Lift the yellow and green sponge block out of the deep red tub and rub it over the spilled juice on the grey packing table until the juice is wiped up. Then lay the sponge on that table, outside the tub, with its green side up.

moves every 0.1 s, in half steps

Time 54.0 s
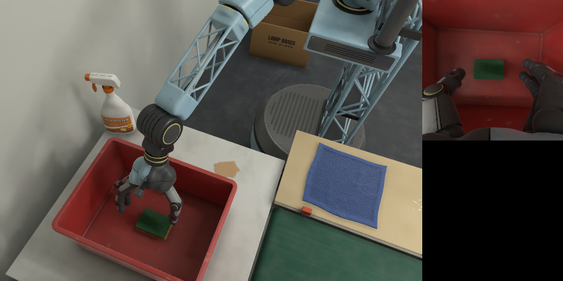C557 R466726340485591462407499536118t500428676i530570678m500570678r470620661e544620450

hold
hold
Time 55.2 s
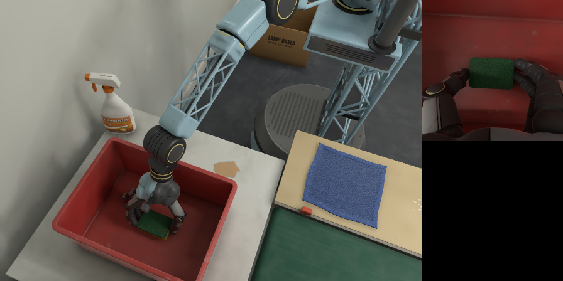C557 R468745338486591462407500536088t500440676i530551678m500552678r470623658e542632447

Rt500507500i500495500m500495500
Rt500509500i500496500m500495500
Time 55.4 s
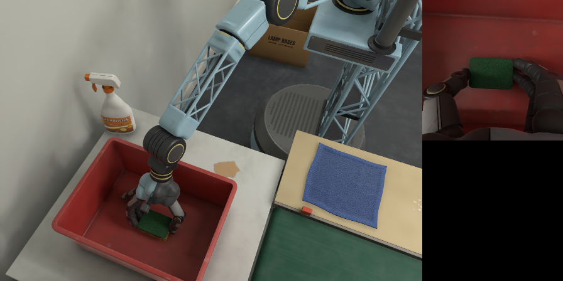C557 R468745338486591462407500536084t500443676i530550678m500551678r470623658e542632447

Rt500504500i500499500m500499500
Rt500501500i500497500m500496500r500501499
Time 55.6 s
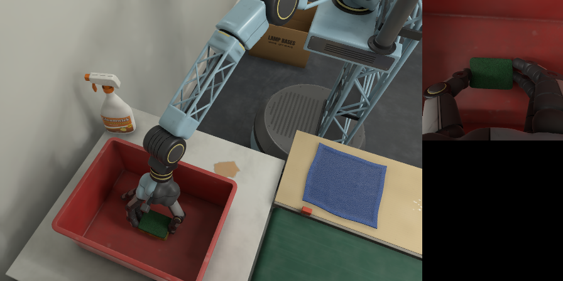C557 R468745338486591462407500536083t500444676i530549678m500551678r470623658e542632447

Rt500504499i500494499m500493499r500497502
Rt500507499i500492499m500491499r500493506
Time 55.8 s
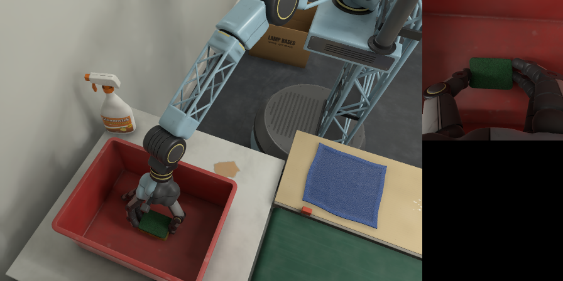C557 R468745338486591462407500536081t500444676i530547678m500549678r470620661e542632447

Rr500491507
Rt500508500i500494500m500491500r500493506
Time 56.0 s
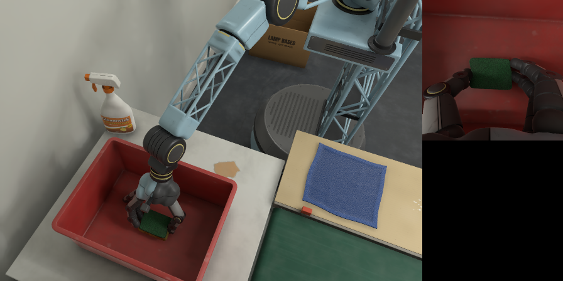C557 R468745338486591462407500536077t500446676i530544677m500547678r470614666e542632447

Rt500508500i500494500m500491500r500494504
R501492502t500508500i500494500r500494504
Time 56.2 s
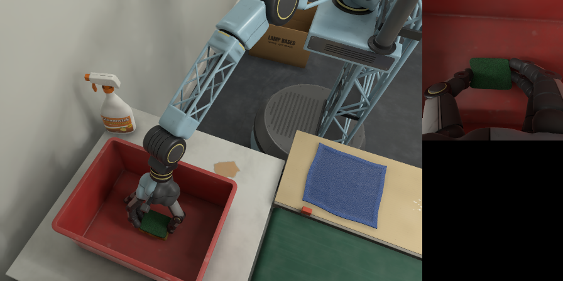C557 R468745338486591462407500536073t500448676i530542678m500545678r470610669e542632447

R501470502r500496503
R501444502t500506500
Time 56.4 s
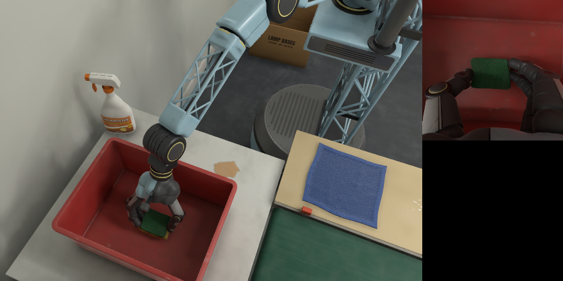C557 R468742338486591462407500536070t500449676i530540678m500543678r470605672e542630447

R504414502t500504500i500498500r500504497
R506398505t500503500i500499500m500495500r500506496
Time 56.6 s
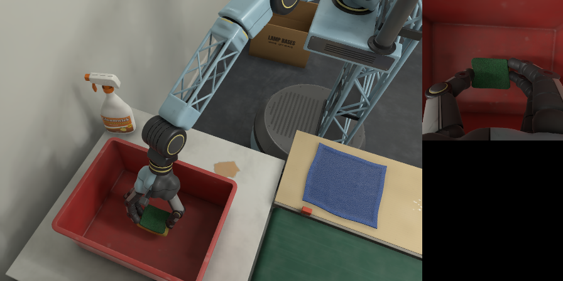C557 R468733338485591462407500536070t500450676i530540678m500543678r470606671e543625448

R508388509t500502500m500496500r500507495
R513388513i500500501r500510493
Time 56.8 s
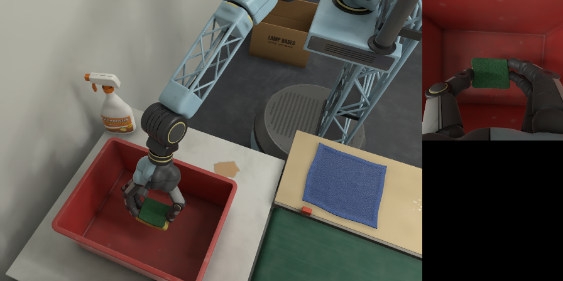C557 R469721339485591462407500536071t500449676i530540678m500543679r470610669e545617450

R517386515t500501499r500509493
R524388518t500501500m500497500r500508493
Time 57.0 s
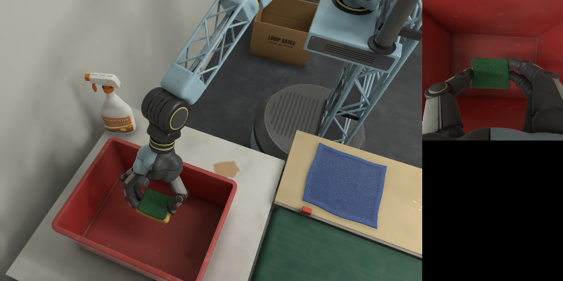C557 R471710341485591462407500536072t500448676i530541679m500544679r470614666e548608452

R529390521r500507495e524420535
R535394527i500499499r500507494
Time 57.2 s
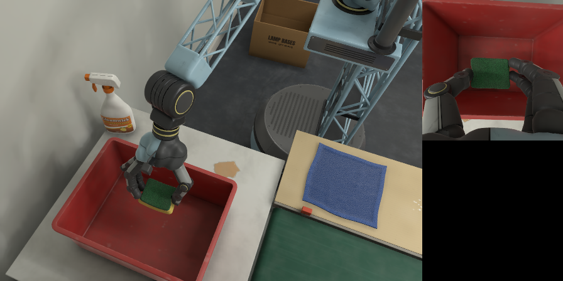C557 R474699343485591462407500537073t500447676i530541679m500544679r470617664e550599456

R543398534
R551404540i500500499m500496499r500503497
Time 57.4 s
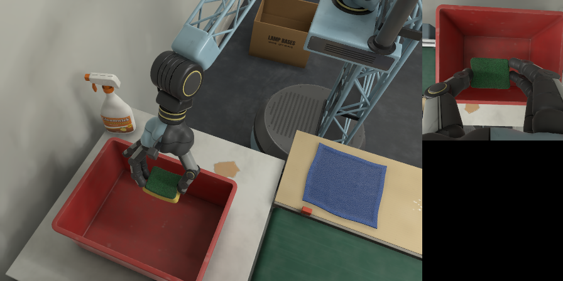C557 R479689347485591462407500537074t500447676i530541678m500544679r470621660e554590460

R562416548
R569432555t500504500i500499500
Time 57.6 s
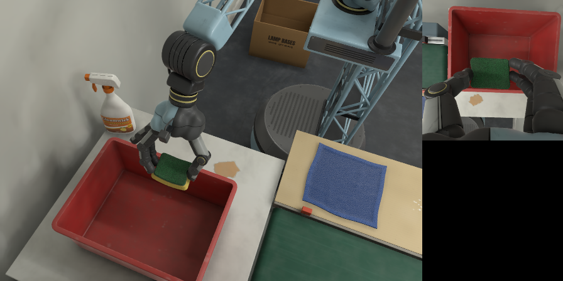C557 R485680352485591462407500536074t500447676i530542678m500544679r470621660e559580465

R579454562502502499500i500498500m500495499r500499501
R586480565502504499500t500505500i500497500r500496503
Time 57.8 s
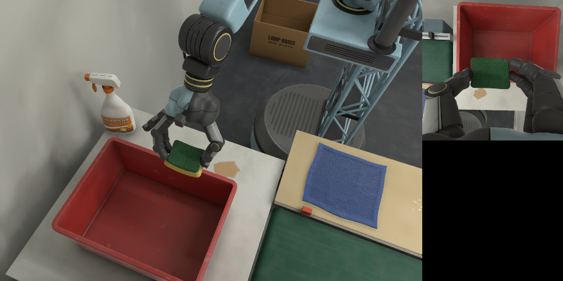C557 R493676359484591462407500538073t500447676i530541678m500544678r470621660e565571471

R586512565500506500500r500495504
R579540562500506500500i500498500r500495504
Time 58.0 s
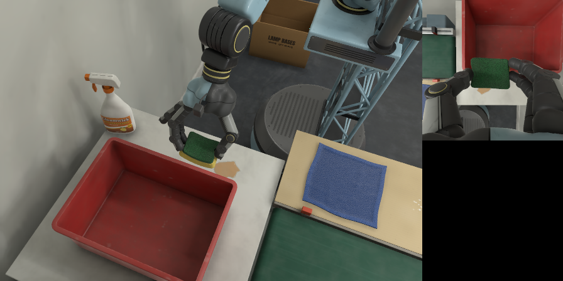C557 R502678365483591462408500540072t500448676i530540678m500543678r470617663e571564476

R572566555502508499500t500504500i500499500m500496500
R562582548502510499500t500503500r500499501
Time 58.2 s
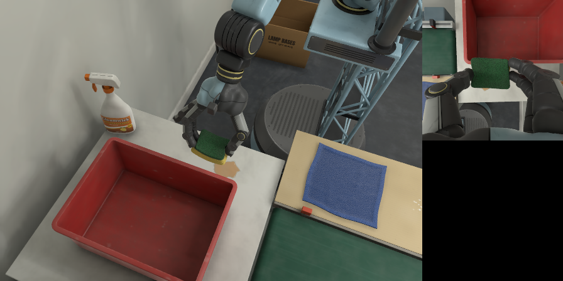C557 R509685371482591462409500542072t500448676i530540678m500544678r470616664e575560478

R552594537502510499500r500502499
R540600533500510500500m500496500r500503498
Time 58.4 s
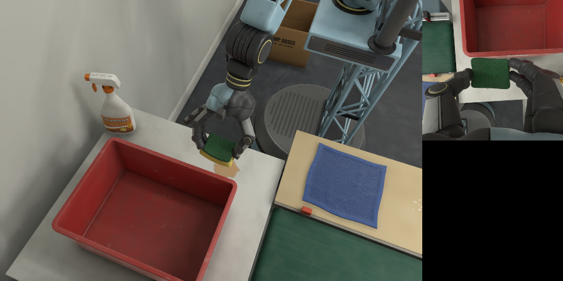C557 R513693374481591463411500545073t500448676i530540678m500544679r470616664e577560476

R532606526500508500500t500502500r500503497
R528610520500508500500i500500499r500504496
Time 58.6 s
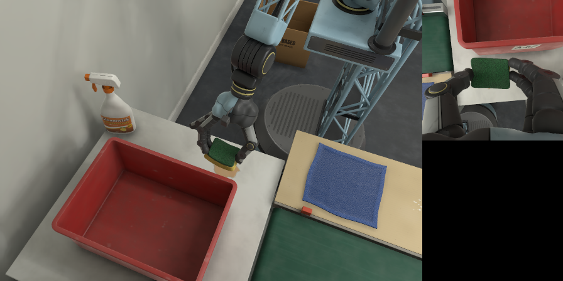C557 R517706377480591463412500548073t500448676i530541678m500544679r470617664e577562473

R520612515500510500500i500500499
R515612511500510500500i500499500m500496499r500507494
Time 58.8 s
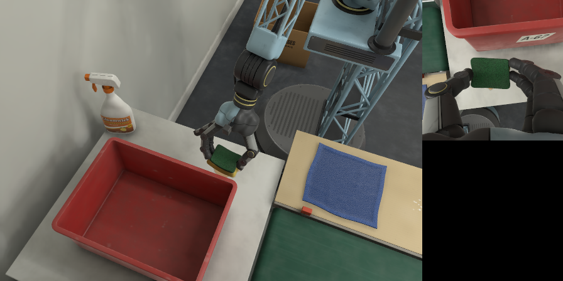C557 R519718379478591464414500551073t500447676i530541677m500544679r470616664e576566467

R510612508500508500500t500503499
R506610505500506500500t500505499i500498500m500495499r500505496
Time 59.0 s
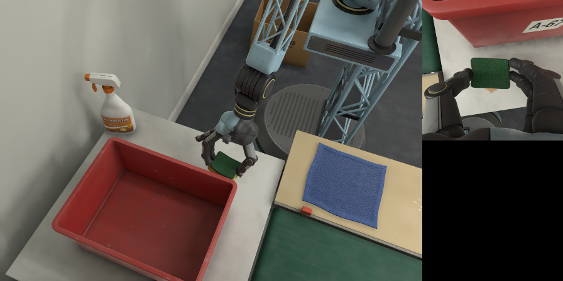C557 R520730379478591465416500554073t500447676i530541678m500544678r470619662e573571461

R504600502r500502498
R501584502498502501500t500504500r500500499
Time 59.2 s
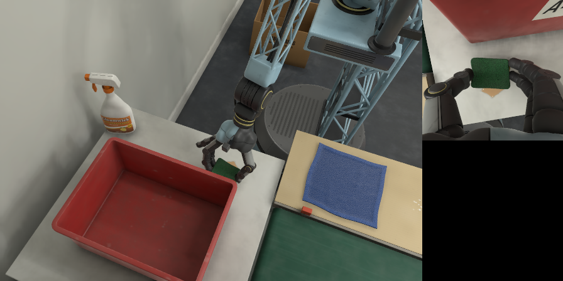C557 R520740379478591465416500554072t500448676i530541678m500544678r470620661e571578456

R498562501i500499500
R500542500t500503500r500497502
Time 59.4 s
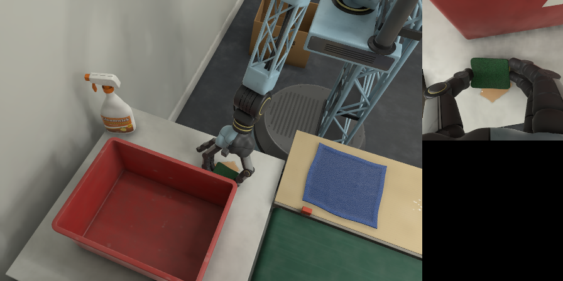C557 R520746379477591464416500555073t500448676i530541678m500544678r470619662e568582453

R499520498t500503500m500496500r500499501
Rt500503500r500501500
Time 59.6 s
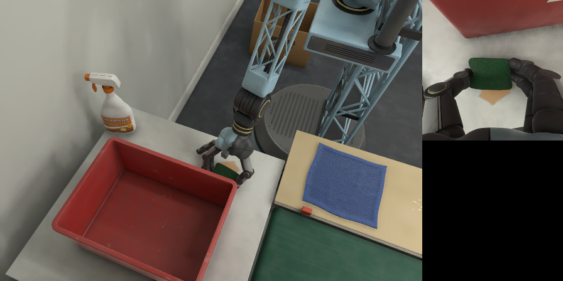C557 R520747379477590464416500555073t500447676i530541678m500544678r470618662e567584452

Ri500499500
Rr500502498
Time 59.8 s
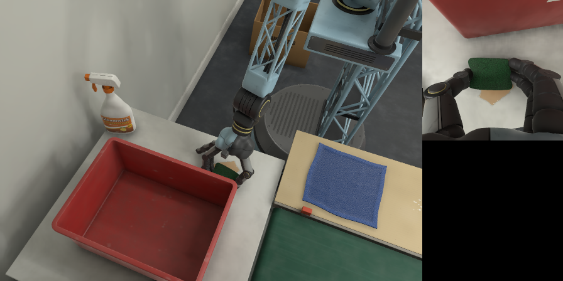C557 R520747379477590464416500555074t500447676i530542678m500544678r470620661e567584452

R502500503r500500499
R506498513t500504500i500498500r500499500
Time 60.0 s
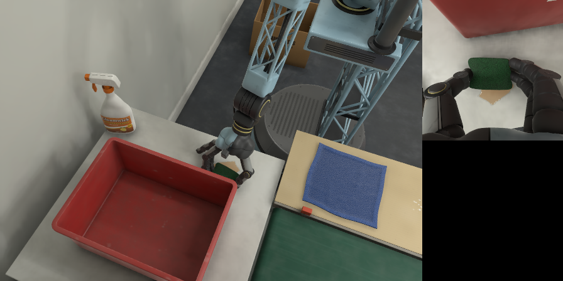C557 R520747380477590464416500555074t500447676i530542678m500544679r470619661e567584452

R515496526r500499501
R527498542r500498502
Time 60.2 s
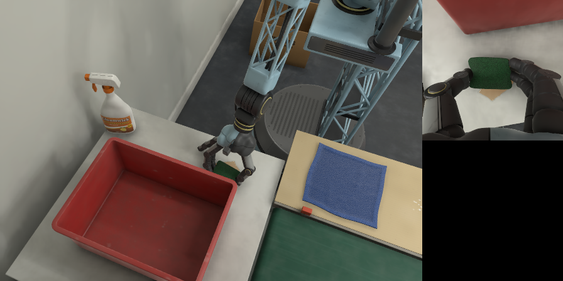C557 R522747383477590464416500555074t500447676i530542678m500544679r470619661e568583453

R534500554m500495499r500497503
R538500559
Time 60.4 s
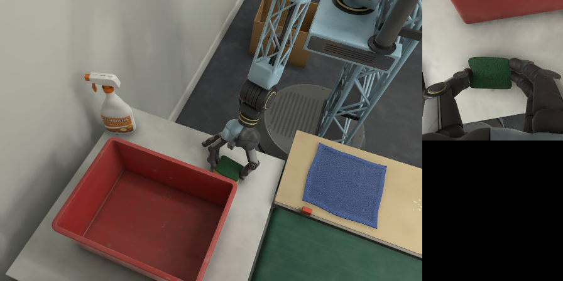C557 R525747388477590464416500555074t500447676i530542678m500544678r470617663e568581455

R536500556r500498502
R526500545e512484507
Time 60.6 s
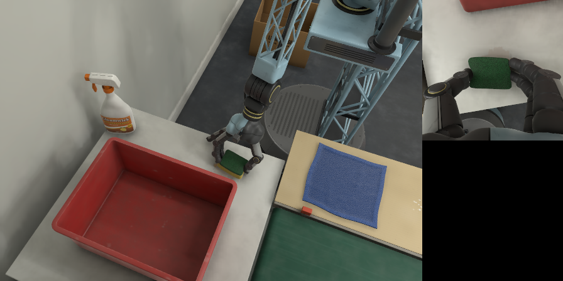C557 R528747392477590464416500555073t500447676i530542678m500544678r470616664e569578457

R510500529e508490502
R495500506r500501499
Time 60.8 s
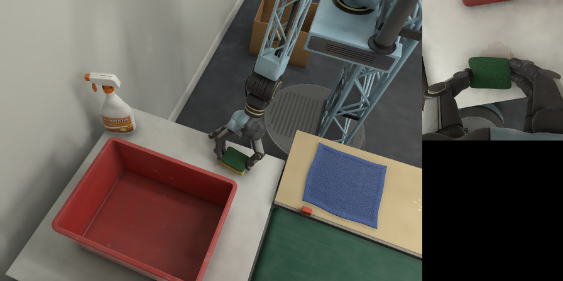C557 R529747396477590464416500555073t500447676i530542678m500544678r470616664e570577457

R479500487
R467500466
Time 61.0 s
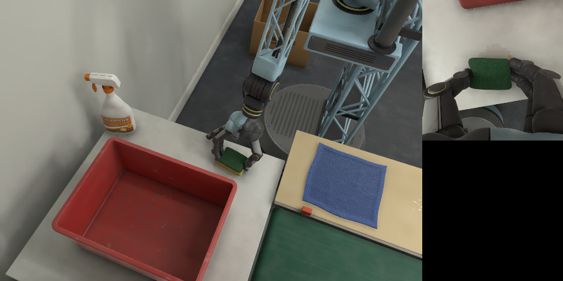C557 R527747394477590464416500555073t500447676i530542678m500544678r470617664e569578457

R459500450r500499500
R456500446r500499500
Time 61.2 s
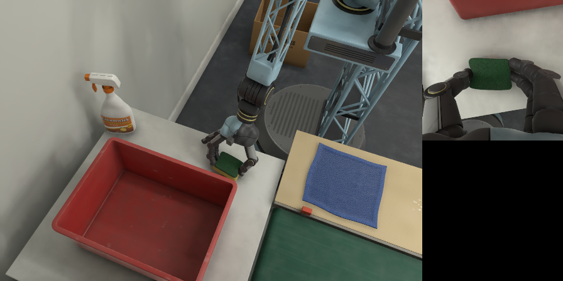C557 R524747390477591464416500555073t500447676i530542678m500544678r470617664e567580456

R457500452
R465500463r500501499
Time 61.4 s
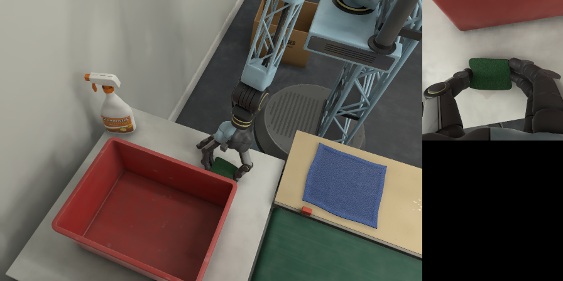C557 R518747384477591464416500555073t500447676i530542678m500544678r470615664e566582455

R478500481r500502499
R494500502
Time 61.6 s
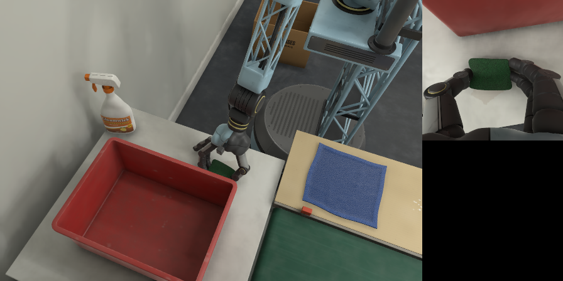C557 R516747382477591464416500555073t500447676i530542678m500544678r470617663e565584455

R507500524
R520500544
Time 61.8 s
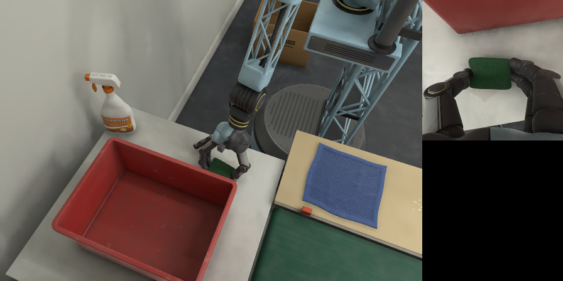C557 R517747384477591464416500555073t500447676i530542678m500544678r470618663e564583456

R528502559
R531502563
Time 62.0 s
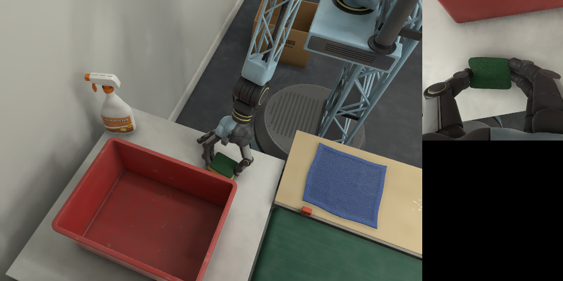C557 R521747391477590464416500555073t500447676i530542678m500544678r470617663e565581458

R528500559
R522500546
